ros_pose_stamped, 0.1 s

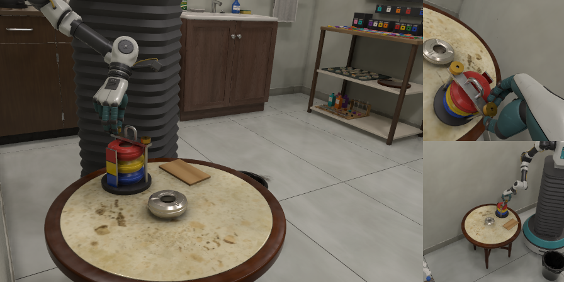R 138 -474 655, -1 0 -100, 1 -100 0, 26, tips 14 26 124, 24 68 125, 6 67 125, -10 41 58, -22 40 53. Base. Camera 582 -1371 1030, -17 91 -38, 98 21 6
pose: {position: {x: 0.1379, y: -0.4742, z: 0.6554}, orientation: {x: -1.000, y: -0.007, z: 0.004, w: 0.000}}
gripper: {position: 0.0262}
thumb: {thumb_x: 0.0141, thumb_y: 0.0262, thumb_z: 0.1238}
index: {index_x: 0.0237, index_y: 0.0679, index_z: 0.1253}
middle: {middle_x: 0.0063, middle_y: 0.0670, middle_z: 0.1246}
ring: {ring_x: -0.0098, ring_y: 0.0412, ring_z: 0.0583}
little: {little_x: -0.0219, little_y: 0.0402, little_z: 0.0527}
base: {forward: 0.0000, left: 0.0000, turn_left: 0.000}

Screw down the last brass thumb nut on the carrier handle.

pose: {position: {x: 0.1382, y: -0.4744, z: 0.6564}, orientation: {x: -0.972, y: -0.234, z: -0.001, w: 0.000}}
gripper: {position: 0.0274}
thumb: {thumb_x: 0.0148, thumb_y: 0.0252, thumb_z: 0.1238}
index: {index_x: 0.0237, index_y: 0.0680, index_z: 0.1252}
middle: {middle_x: 0.0062, middle_y: 0.0671, middle_z: 0.1246}
ring: {ring_x: -0.0098, ring_y: 0.0405, ring_z: 0.0634}
little: {little_x: -0.0207, little_y: 0.0391, little_z: 0.0579}
